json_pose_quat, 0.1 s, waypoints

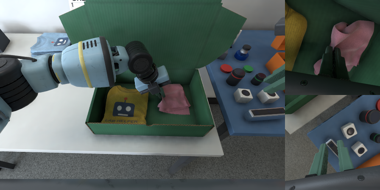R 427 -322 989, 21 1 -98, 92 -35 19, 19. L 521 -73 813, 4 -42 -91, 13 -90 42, 3. Base. Head 0 54. Camera 201 0 1259, 58 0 -81, 0 -100 0
{"right": {"position": [0.427, -0.322, 0.989], "rotation": [0.056, 0.817, 0.568, 0.086], "gripper": 0.019}, "left": {"position": [0.521, -0.073, 0.813], "rotation": [0.216, 0.974, 0.066, 0.007], "gripper": 0.003}, "base": [0.000, 0.000, 0.000], "head": [0.001, 0.950]}

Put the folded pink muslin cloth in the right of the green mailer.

{"right": {"position": [0.427, -0.322, 0.988]}, "left": {"position": [0.521, -0.069, 0.809], "rotation": [0.216, 0.974, 0.066, 0.006], "gripper": 0.001}}
